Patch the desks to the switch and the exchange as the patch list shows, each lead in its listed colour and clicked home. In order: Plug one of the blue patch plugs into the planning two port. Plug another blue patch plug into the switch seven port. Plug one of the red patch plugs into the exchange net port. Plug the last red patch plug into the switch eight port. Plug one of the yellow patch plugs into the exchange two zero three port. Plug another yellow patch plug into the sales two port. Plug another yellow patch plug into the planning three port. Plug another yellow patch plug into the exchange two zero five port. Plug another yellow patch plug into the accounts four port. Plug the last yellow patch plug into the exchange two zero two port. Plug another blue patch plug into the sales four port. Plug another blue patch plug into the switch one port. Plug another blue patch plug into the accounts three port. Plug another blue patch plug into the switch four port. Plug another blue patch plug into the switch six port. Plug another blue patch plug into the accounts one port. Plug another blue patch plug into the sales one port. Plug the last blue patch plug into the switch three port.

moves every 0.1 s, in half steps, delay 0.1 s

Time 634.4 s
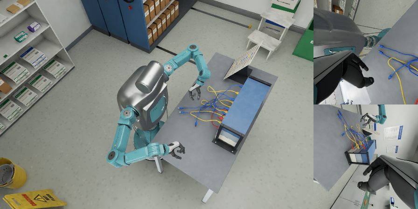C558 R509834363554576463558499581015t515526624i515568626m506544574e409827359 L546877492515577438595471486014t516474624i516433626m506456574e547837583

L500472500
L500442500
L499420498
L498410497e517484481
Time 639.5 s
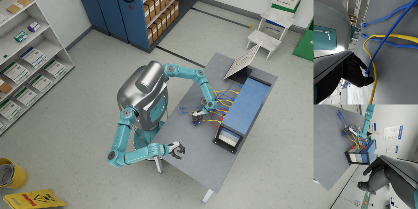C558 R509834363554576463558499581015t515526624i515568626m506544574e409827359 L548928463487583445597500477011t515472625i515435626m506457575e555870545

L497500502496500484500e504486516
L495498503491500468500
L495498503490500462500i500499500
L495500503490500462500
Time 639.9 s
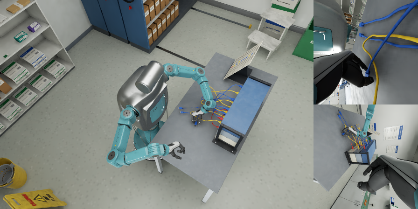C558 R509834363554576463558499582015t515526624i515568626m506544574e409827359 L548927463499581442596485478012t515472625i515434626m506457575e556867550

L495500503488500463500
L495500503488500463500i500501500
L495502503489500460500
L492502502489500465500
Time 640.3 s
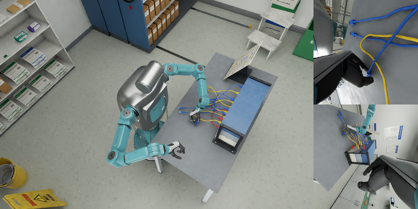C558 R509834363554576463558499582015t515526624i515568626m506544574e409827359 L547926463520573435588458480011t515472625i515435625m506457575e555865556

L497500502492500477500
Li500499500
hold
Li500499500
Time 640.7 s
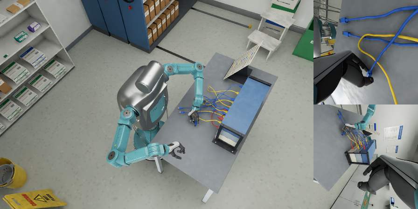C558 R510834363554576463558499581015t515526624i515568626m506544574e409827359 L547926464530567432582445482011t515472625i515435625m506457575e554865558

hold
hold
L498502501
hold
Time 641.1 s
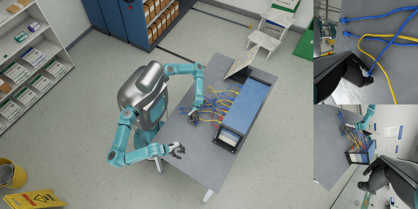C558 R510834363554576463558499581015t515526624i515568626m506544574e409827359 L547926464530567432582445482011t515472625i515435625m506457575e554865558

hold
Li500498501
hold
hold
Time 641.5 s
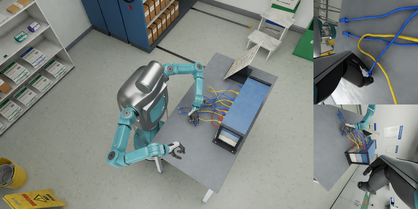C558 R509834363554576463558499581015t515526624i515568626m506544574e409827359 L546926464530567432582445482011t515472625i515436625m506457575e554865558

L500502500507508496500i500497501
L502500499512518493500
L502500496514522492500
L501500497514520492500i499496500
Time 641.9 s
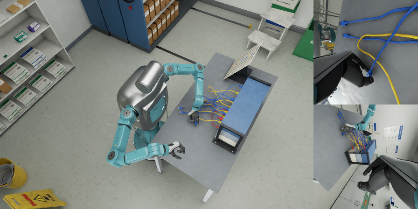C558 R509834363554576463558499581015t515526624i515568626m506544574e409827359 L546926463526570433577444471011t515472625i515436626m506457575e555864555

L502502499509512495500
hold
Li500495501
hold
L500502500t500496500i500499501
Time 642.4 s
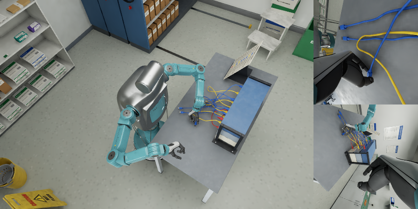C558 R509834363554576463558499581015t515526624i515568626m506544574e409827359 L546926463524572434574443465011t515472625i515436625m506457575e556864553

L498504501t500494500i500503501
Lt500494500i500504501
L500504500t500494499i500504500
Lt500498499i500501499
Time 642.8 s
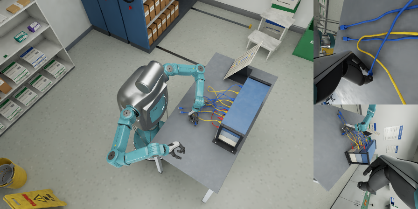C558 R509834363554576463558499581015t515526624i515568626m506544574e409827359 L546926464523572435574443465004t515467625i515440626m506457575e556865553

Lt501494498i501505498m500500498
Lt501493498i501506498m500500497
hold
Lt500495499i500504499m500500497
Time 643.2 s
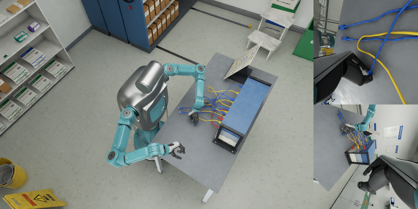C558 R510834363554576463558499581015t515526624i515568626m506544574e409827359 L546926464524572435574443465003t515467624i516441625m506457572e556865553

Li500503500m500500497
Lm500500497
Lm500500497
hold
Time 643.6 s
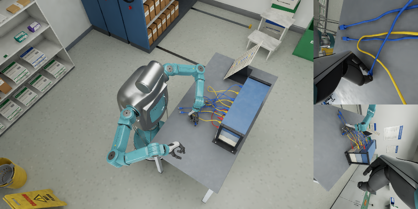C558 R510834363554576463558499581015t515526624i515568626m506544574e409827359 L546926464524572435574443465004t515467625i516441626m507456569e556865553

Lt501492498i501505498
L500500500t501485495i502512495
Lt502478492i503519492m500500498
Lt501485495i502512495m500500497
L500496500t501487496i502511496
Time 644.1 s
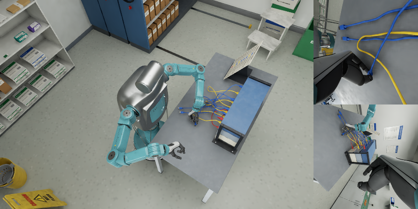C558 R510834363554576463558499581015t515526624i515568626m506544574e409827359 L546926464524572435574443465002t515466624i516441625m507456567e556865553

L498478501m500500497
L498456501m500499498
L498438504
L500426507
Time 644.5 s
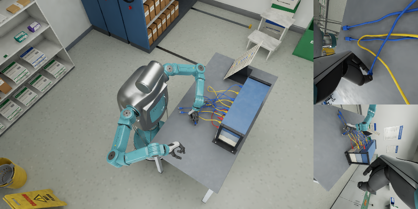C558 R510834363554576463558499581015t515526624i515568626m506544574e409827359 L546920464524572435574443465003t515466624i516441625m507456564e557861554

L503412512500498500500t502486495i502513495m500499499
L505404518499492503500t502483494i502516494
L508400523498484508500t502480493i503518493
L514400529496478514500t503478491i504521491
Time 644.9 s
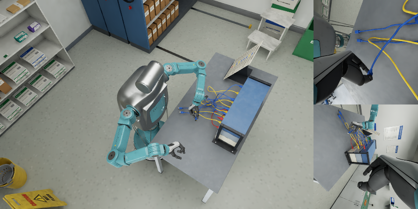C558 R510834363554576463558499582015t515526624i515568626m506544574e409827359 L546901467526572435576444468003t515466624i516441625m507455563e559853558

L519410537495472515500t503475490i505523490
L524424542495468515500t503473488i504526488
L529440546493466516500i505526488
L531452547491466517500
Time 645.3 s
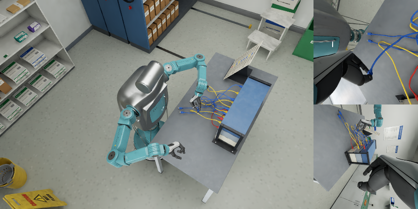C558 R510834363554576463558499582015t515526624i515568626m506544574e409827359 L551883475532572439587452488002t515465624i516441625m507455563e556844570

L533464546491466517500t503474489
L535474545491466517500t502480493i503520492
L535480545490466515500t501488496i502513496m500500499
L536484542489466513500t501489496i502512496
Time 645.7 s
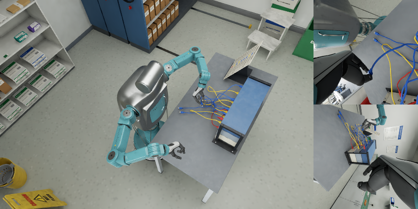C558 R510834363554576463558499582015t515526624i515568626m506544574e409827359 L558876485538573443592463513002t515465624i516441625m507455563e547837583

L537490541489466513500
L539496540489466513500
L541502539489466513500
L543506538488466511500
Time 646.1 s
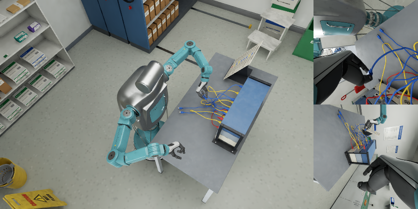C558 R510834363554576463558499582015t515526624i515568626m506544574e409827359 L567874494545572447588474539003t515466624i516441625m507455562e538830591

L545512539488466511500
L547516538487466510500
L553524536487468510500e478492515
L560530532485466511500e487504510
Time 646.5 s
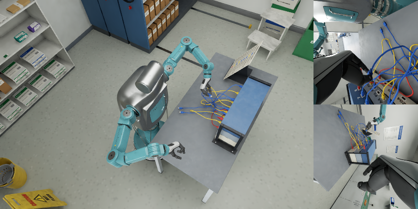C558 R509834363554576463558499582015t515526624i515568626m506544574e409827359 L577876502551572453577485562003t515466624i516441625m507455562e532826595

L571538524484466509500
L581544513486468508500
L587546499490476506500t501487496i502513495m500500501
L586546485495486503500t502484495i503516494
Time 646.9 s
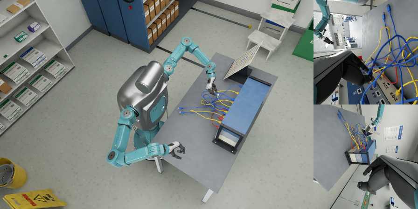C558 R509834363554576463558499581015t515526624i515568626m506544574e409827359 L593885507557571458561498579003t515466624i516441625m507455562e536830593

L577544474498492501500t502481493i503519492
L568538470t503478492i504521491
L558530469t502475490i504523490
L550524471t503473488i505526488
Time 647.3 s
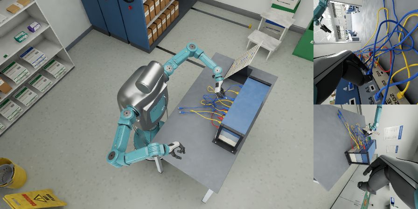C558 R510834363553576463558499581015t515526624i515568626m506544574e409827359 L609894502558571459557500582002t516465624i517441625m507455563e547840583

L541520474
L532516479t503480492i501520491
L516510488t502483494i502517493m500500499
Lt502488497i501512496
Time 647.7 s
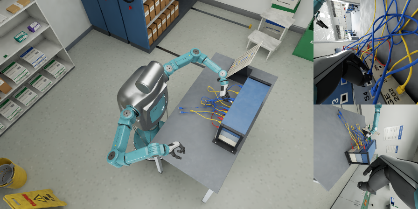C558 R510834363554576463558499581015t515526624i515568626m506544574e409827359 L617897496558571459557500582002t515465624i518441625m507455563e551845577

L500500500
hold
Li501513496
hold
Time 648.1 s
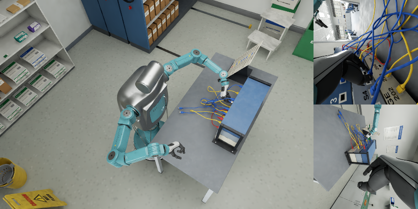C558 R510834363554576463558499582015t515526624i515568626m506544574e409827359 L617898496558571460557500582003t515465624i516441625m507455562e551845577

L502500499499500503500
L507498496498500508500t501486495i502514495m500500501
L510496494497500511500
L509498492
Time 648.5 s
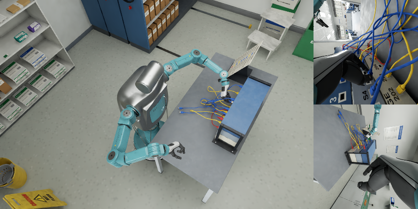C558 R509834363554576463558499581015t515526624i515568626m506544574e409827359 L618897496556572459557503582003t515465624i516441626m507455562e552846575

L509498492
L509498492
L509500495
L509500495
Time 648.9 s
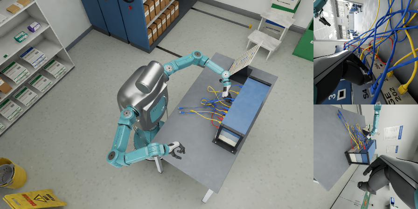C558 R509834363554576463558499581015t515526624i515568626m506544574e409827359 L620897494554573458557504582003t515465624i516441625m507455563e554846572

L508500493
L509500492t501484495i503516495
L512500493t501481493i503518493
Lt501478492i504521492
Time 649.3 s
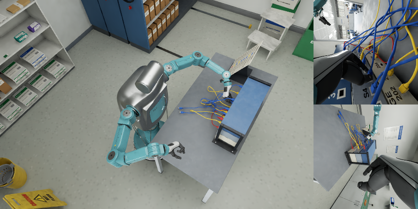C558 R509834364554576463558499582015t515526624i515568626m506544574e409827359 L621897494554573458557504582002t516465624i516441626m507455563e554847571

Lt501476490i504524489
Lt502473489i505527488
L503502498500500500500t502472487i503528486
hold
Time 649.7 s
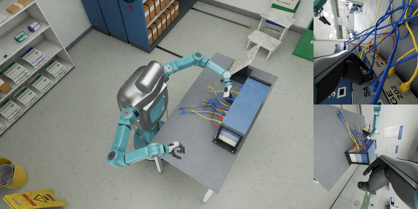C558 R509834363554576463558499581015t515526624i515568626m506544574e409827359 L621897493554573458557504582002t517465624i517441625m507455563e555847571

hold
Lt501472488
L505502497t502470486i506530485
L513502495500502500500t502469485i506531484
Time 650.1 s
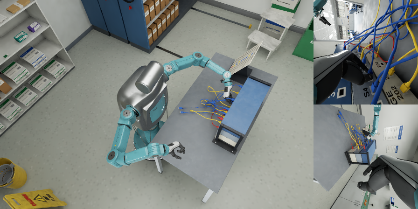C558 R509834363554576463558499581015t515526624i515568626m506544574e409827359 L621897493554573458558504582002t517464624i516441625m507455563e555847570

L518502492500504500500
L521500488
L523502487501500497500
L524502489499502498500
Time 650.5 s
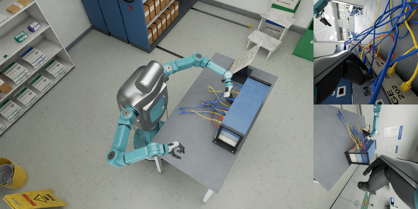C558 R509834364554576463558499582015t515526624i515568626m506544574e409827359 L623897492553573457560504580001t518464624i516441625m507455563e556848567

L520502491e511498480
L518504487499496498500
L515504487501492497500
L517504486
